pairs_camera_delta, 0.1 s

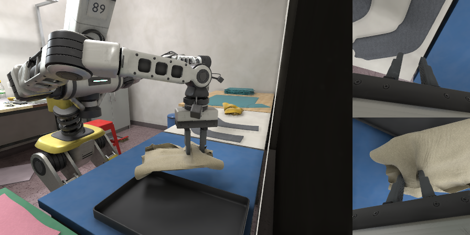R 54 93 531, 0 97 26, -99 4 -12, 30. L 125 -54 906, 0 97 26, -35 24 -91, 35. Base. Camera 319, 0 -97 -26

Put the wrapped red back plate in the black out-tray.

R: position x=-2 y=+9 z=-37 rotation rx=+0.0 ry=+9.2 rz=+2.5 grip=-10 | L: position x=+0 y=+0 z=+0 | base forward=+0 left=+0 turn_left=+0.0
